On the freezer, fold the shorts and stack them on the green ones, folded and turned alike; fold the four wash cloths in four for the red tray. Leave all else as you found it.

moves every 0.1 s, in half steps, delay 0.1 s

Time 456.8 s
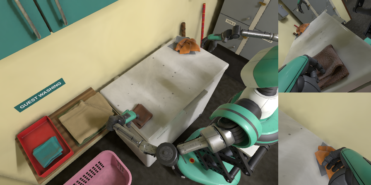C556 R616729503480598499427486567050t515514625i521579625m504579625r487580622l472582609e723685457 L480761372511598513432517428036t515488624i515418625m506456575r490460566l478461560e524706308

L486504479505500494500
Li500502500
hold
hold
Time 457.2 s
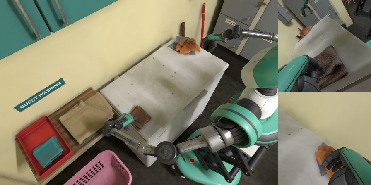C556 R616729503480598499427486567050t515514625i521579625m504579625r487580622l472582609e723685457 L478762370514598516433521429036t515488624i515418626m506456575r490460566l478461560e524707310

hold
L501502501i500502500 B500501500
L503502503 B500503499
L506500503 B500504499
L506502503 B500505499
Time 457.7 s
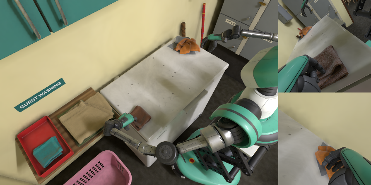C556 R616729503480598499427486567050t515514625i521579625m504579625r487580622l472582609e722685457 L479762370514598516433521429035t515488624i515419625m506456575r490460566l478461560e524707309

L507502504500498500500i500501500 B500506498
L510502504 B500508498
L512500505 B500509498
L513502506 B500510497
